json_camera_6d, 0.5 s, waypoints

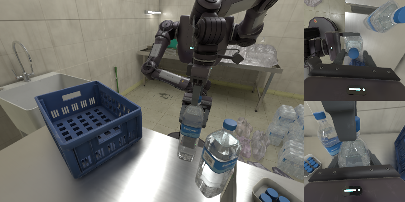R 150 76 548, -35 73 -59, -93 -20 31, 74. L 154 -11 509, -2 87 50, -44 44 -78, 56. Camera 533, 1 -87 -50
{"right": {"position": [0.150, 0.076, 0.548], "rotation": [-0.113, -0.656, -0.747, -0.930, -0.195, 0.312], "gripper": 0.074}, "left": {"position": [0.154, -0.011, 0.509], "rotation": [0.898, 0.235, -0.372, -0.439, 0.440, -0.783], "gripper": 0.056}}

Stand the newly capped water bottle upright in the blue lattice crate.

{"right": {"position": [0.150, 0.075, 0.549], "rotation": [-0.110, -0.657, -0.746, -0.929, -0.199, 0.312], "gripper": 0.070}, "left": {"position": [0.169, -0.033, 0.475], "rotation": [0.909, 0.292, -0.298, -0.401, 0.415, -0.817], "gripper": 0.056}}
